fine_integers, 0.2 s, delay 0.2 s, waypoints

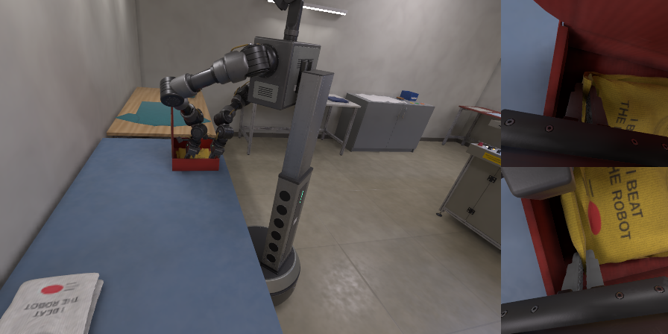R 360 143 35, 33 18 -92, 70 -71 11, 7. L 454 240 35, 32 18 -93, 70 -71 11, 8. Base. Camera -465 1172 714, 42 -78 -46, -84 -52 12
35988,14307,3494,-28061,-11867,-5992,725,45359,24005,3503,-28093,-11879,-5747,772,0,0,0

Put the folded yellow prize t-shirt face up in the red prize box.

35795,14368,3425,-27987,-11895,-5923,411,45265,24014,3337,-28047,-11845,-5728,470,0,0,1
